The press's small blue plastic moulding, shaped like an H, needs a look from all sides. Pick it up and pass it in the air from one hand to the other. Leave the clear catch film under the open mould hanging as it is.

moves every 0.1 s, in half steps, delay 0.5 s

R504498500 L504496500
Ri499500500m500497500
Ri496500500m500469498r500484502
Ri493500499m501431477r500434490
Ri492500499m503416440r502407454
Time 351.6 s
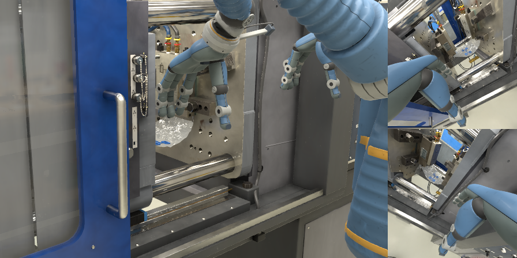C515 R592575662500600500432500573154t526483696i537667699m507668700r478668694e696433651 L505581590500600500568500427154t527517696i537333698m507332700r478331694e509468466

Ri494501499m503441434r504423417
Rm503476455r504467428
Ri499500500m501494483
Rm500498490
Rm500500493r500500498
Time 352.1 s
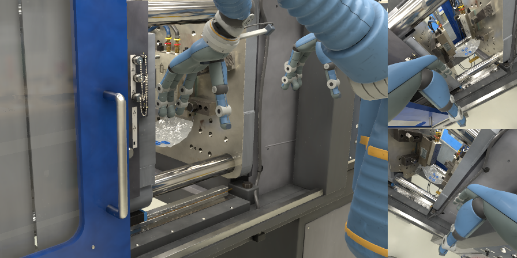C515 R592575662500600500432500573130t526483696i531666698m507611685r478619690e696433651 L505581590500600500568500427154t527517696i537333698m507332700r478331694e509468466

Rm500500495 Li499500500m500503500
Li497500500m500531498r500517502
Li493500499m501569477r500566490
Li492500499m503584440r502593454
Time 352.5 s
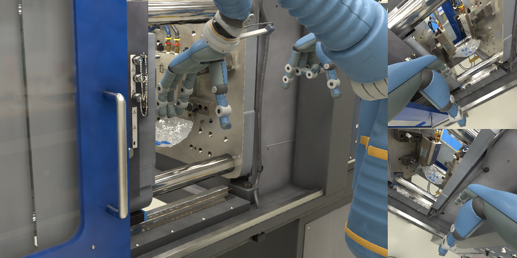C515 R592575662500600500432500573111t526482696i527668697m511570626r482565608e696433651 L505581590500600500568500427154t527517696i537333698m507332700r478331694e509468466

Li493500499m503559434r504576417
Lm502524455r504533428
Li499500500m501506483
Lm501502490r500500490
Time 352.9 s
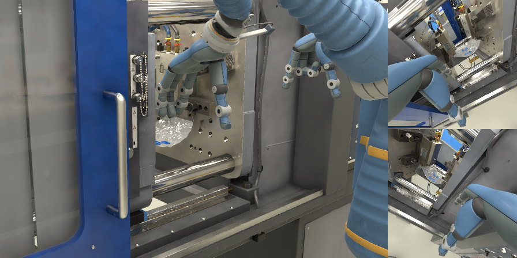C515 R592575662500600500432500573110t526482696i527667697m511570620r482565607e696433651 L505581590500600500568500427154t527517696i536333698m507342700r478336694e509468466

Lm500500493
hold
hold
Rt500503501i500497501 L507502519501502502500t500497501i500511502m500500499
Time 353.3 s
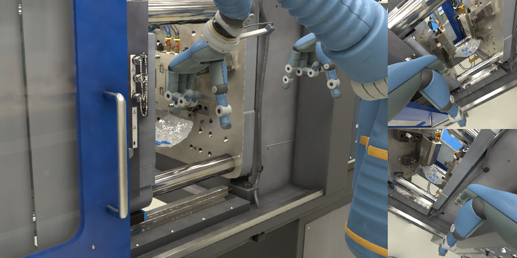C515 R592575662500600500432500573110t526482696i527667697m511570620r482565607e696433651 L505581590500600500568500427110t527518696i527334697m510429628r482435611e509468466

Rt500511502i499489503 L510508542501504506500t500489502i500519502
Rt500512501 L514518576503508510500t500488501i500517501
Rt500512500i500487501 L520524600504510512500t500488500i500513500
Rt500510500i500489500 L523528614505512513500t500489500i500513500e477492649
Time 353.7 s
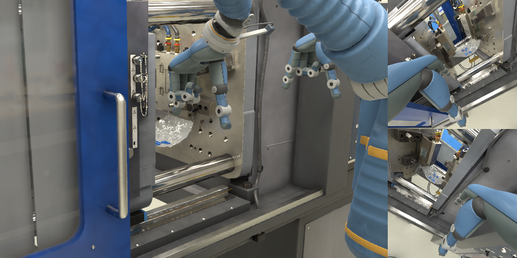C515 R592575662500600500432500573110t526482696i527667697m511570620r482565607e696433651 L505581590500600500568500427110t527518696i527333697m510430620r482436607e509468466

Rt500512500i500491499 L524530621506512515500t500487500i500513500e478504650
Rt500514500i500491499 L522530621507512514500t500487500i500513500
Rt500512500i500489500 L516532620509512513500t500488500i500512500
Rt500511500i500488500 L503532620511512512500t500489500i500512500
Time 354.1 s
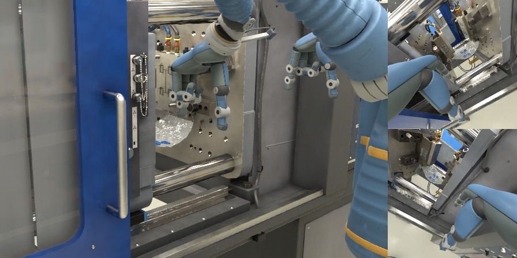C515 R592575662500600500432500573090t527496698i526654701m511570620r482565607e695433651 L506584602496600501565503424086t527504698i527355700m510430620r482436607e507463482

Rt500510500i500487500 L490534617511512512500t500489500i500512500e481550611
Rt500510500i500488500 L473534615512512510500t500489500i500511500
Rt500510500i500488500 L460536610512510510500t499490500i500509500
Rt500509500i500488500 L449536607514510509500t500490500i500505500
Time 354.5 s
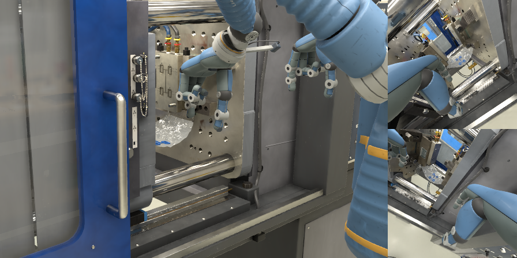C515 R592575662500600500432500573067t527512698i527640700m511570620r482565607e695432650 L508590624487599502559510420062t527489698i527372700m510430620r482436607e506463510

Rt500509500i500495500 L447536606514508511500t500490500i500503500e477574568
Rt500497500i500499500 L446534604514508511500t501500500i500501500e477580566
Rt500504499i500493499m500500498r500500498 L447534603514508511500t500494499i500508499m500500498r500500498e479582565
Rt500503500i500497500m500501500r500500499 L447532599514508509500t500495500i500501500m500500501r500500499e485578564
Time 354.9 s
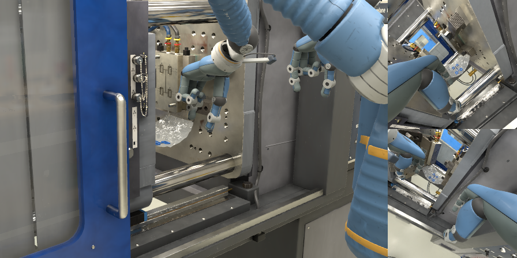C515 R592575662500600500432500573047t527524698i527624700m511570620r482565607e696432650 L504597646481598507553516417041t527475698i527385700m510430619r482436607e504470530

Rt500509499i500495499m500500499r500500499 L451532593512508510500t500492499i500504499m500500499e487578558
Rt500514498i501489498m500500496r500500496 L460524575512506510500t500488498i501510498m500500496r500499496e491570548
Rt499500500i500501500m500500501r500500501 L471516553511504508500t499500500i499500500m500500501r500500501
L485506528t500497500i500502500m500500499r500500499
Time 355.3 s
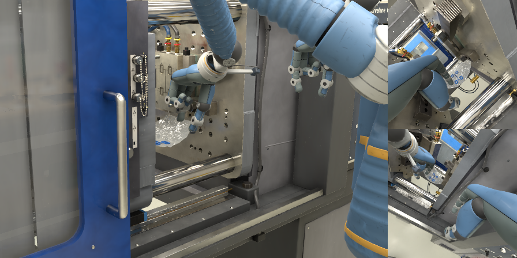C515 R592575662500600500432500573039t527528698i527618700m511570619r482565606e696432650 L493605667476596513547523415033t527468698i528389700m510430619r482436606e503481543

Rt500493501 L493498508506502504500t500504501i499493501m500499504r500500503
hold
Lt500503501r500500502
hold
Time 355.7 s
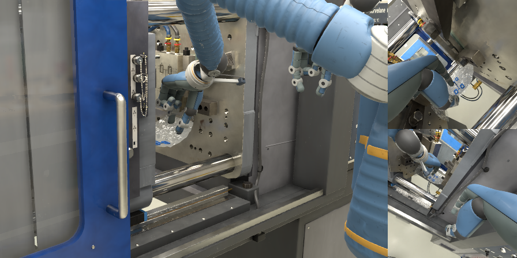C515 R592575662500600500432500573023t527540697i528609698m511569616r482565604e696432650 L486610681473595517543528414018t527457696i528396698m511430616r481435603e502489552

hold
L502498499
R503496496
L504494495
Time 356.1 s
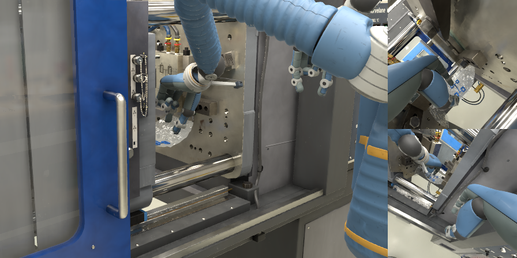C515 R592575662500600500432500573033t526534698i527616699m511570619r482565607e696432650 L484610684471594520542531414026t526461698i528389699m511430620r481435606e501492553

L504494495
R503496496
hold
hold
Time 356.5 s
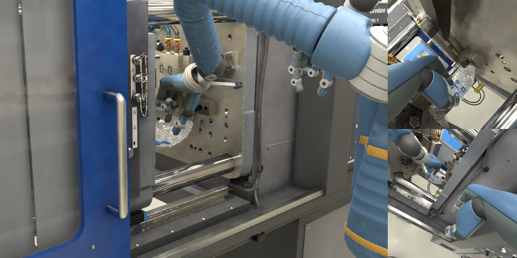C515 R592575662500600500432500573033t526534698i527616699m511570620r482565607e696432650 L484611684471594520542531415027t526462698i528389699m511430620r482435607e501493553

L488502511t500494500i500503500
L475506526497500499500t500487500i501510501
L459512543i501511501
L450512552497498499500t500495500i500505500e522530556
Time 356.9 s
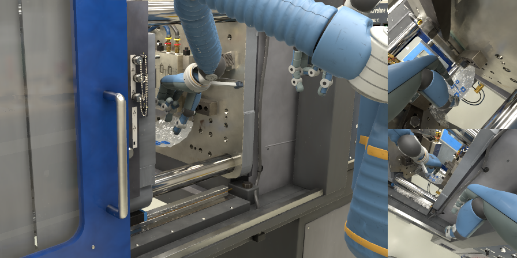C515 R592575662500600500432500573033t526534698i527616699m511570620r482565607e696432650 L484610684471594520542531415027t526462698i528389699m511430620r482435607e501492553

L446516557496498500500i500504499e525538561
L446516557t500495498i501507498m500500497r500500497e527544565
L457524547t500499499i500502499m500500499r500500499e523550558
L466530535502500504500t500496499i500504499m500500497r500500498e515558546
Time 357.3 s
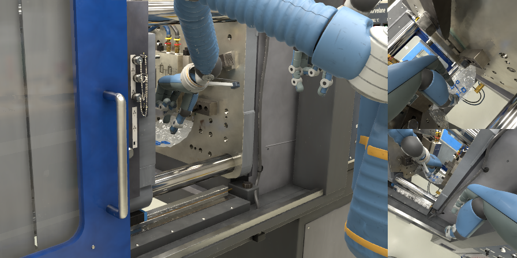C515 R592575662500600500432500573033t526534698i527616699m511570620r482565607e696432650 L480612688472594519542529414012t526451698i528397701m511430620r482435607e503493557

L481530519t501494499i501506499m500501495r500500495
L488528511t501490498i501509498
L493522504m500500495r500500495
L495522503t499507502i499492502m500500504r500500506
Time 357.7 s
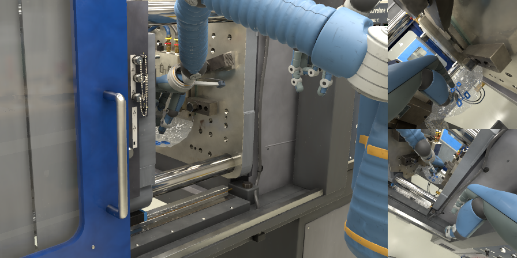C515 R592575662500600500432500573033t526534698i527616699m511570620r482565607e696432650 L470617698473595515543526413005t527447697i529403699m511430618r482435605e508498567

L496514500m500500504
hold
Lm500500503
hold
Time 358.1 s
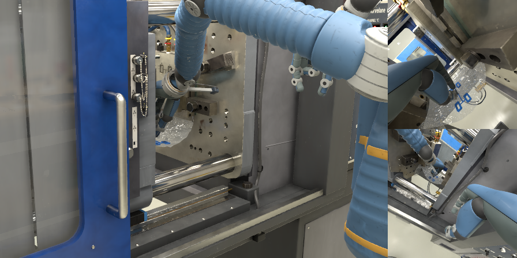C515 R593575662500600500432500573033t526534698i527616699m511570620r482565607e697432650 L467622702472595515542526413000t528440696i530410697m511430614r482435600e509503571

hold
hold
hold
hold
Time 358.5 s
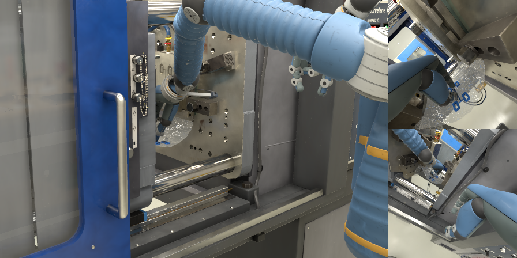C515 R592575662500600500432500573033t526534698i527616699m511570620r482565607e697432650 L466625702472595516542527413007t526448698i529401700m511430618r482435607e508507571

L502498495
hold
L501496493
L502496495
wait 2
Lt500494500i500504500
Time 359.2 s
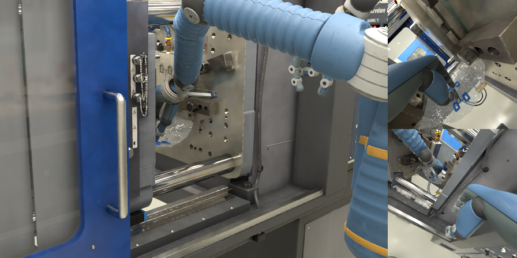C515 R592575662500600500432500573033t526534698i527616699m511570620r482565607e697432650 L466625702472595516542527413007t526449698i529401700m511430619r482435607e508507571

hold
Li500504500
Lt500496500i501504500
Lt500496500i501504500
Lt500496500i501504500
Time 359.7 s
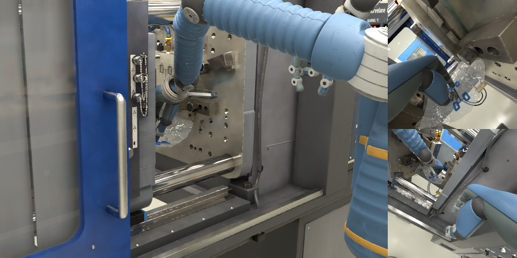C515 R592575662500600500432500573033t526534698i527616699m511570620r482565607e697432650 L466625702472595516542527413006t526448698i529402700m511430619r482435607e508507571

Lt500496500i500504500
Lt500496500i500504500
Lt499495500i500505500
Lt500498499i500502499m500500499r500500499
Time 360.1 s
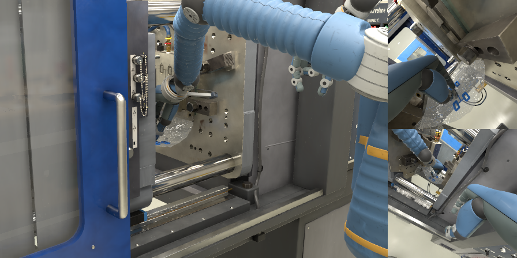C515 R592575662500600500432500573033t526534698i527616699m511570620r482565607e697432650 L466625702472595516542527413000t527441698i530407700m511430619r482435607e508507571

Lt501496498i501504498m500500495r500500495
Lm500501495
L502486495t500493498i501506498m500501495r500500495
L504468494i501506499m500500495r500500495
